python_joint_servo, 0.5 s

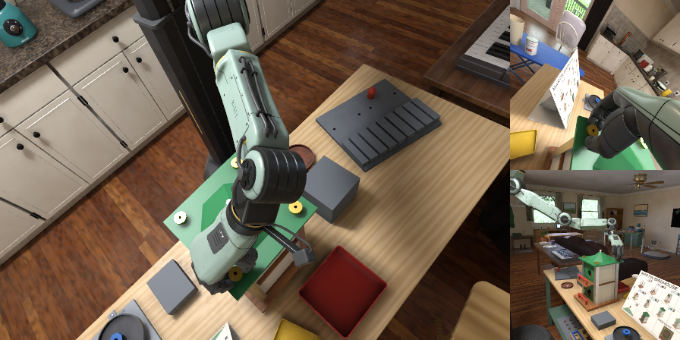R joints 38 53 39 -36 -85 80, 582 -544 340, 0 0 -100, -46 -89 0, 21, tips 18 36 149, 31 76 150, 8 75 150, -13 52 68. Torso joints 826. Base. Camera 770 -559 915, -43 31 -85, 78 60 -18
arm.servo_j([0.667, 0.922, 0.686, -0.633, -1.489, 1.395])
arm.gripper.move(0.021)
arm.move_thumb(0.018, 0.036, 0.149)
arm.move_index(0.031, 0.076, 0.150)
arm.move_middle(0.008, 0.075, 0.150)
arm.move_ring(-0.013, 0.052, 0.068)
torso.move(0.826)
base.move(0.000, 0.000, 0.000)

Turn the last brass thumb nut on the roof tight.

arm.servo_j([0.724, 0.726, 1.068, -0.462, -1.351, 0.818])
arm.gripper.move(0.033)
arm.move_thumb(0.019, 0.030, 0.148)
arm.move_index(0.031, 0.080, 0.150)
arm.move_middle(0.008, 0.083, 0.149)
arm.move_ring(-0.013, 0.051, 0.074)
